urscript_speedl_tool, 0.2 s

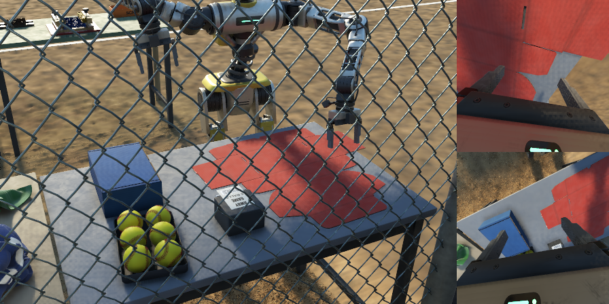R -237 573 1690, 16 98 -6, 96 -14 25, 110. L 424 845 1647, 4 98 -22, 89 7 46, 110. Base. Camera 926, 0 47 88, 100 0 0

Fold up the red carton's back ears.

speedl(in_tool([-0.107, -0.060, 0.097, -0.36, -0.20, 0.18]), a=5) # right
rq_move(0) # right
speedl(in_tool([0.000, 0.000, 0.000, 0.00, 0.00, 0.00]), a=5) # left
rq_move(0) # left
set_base([0.000, 0.000, 0.00])
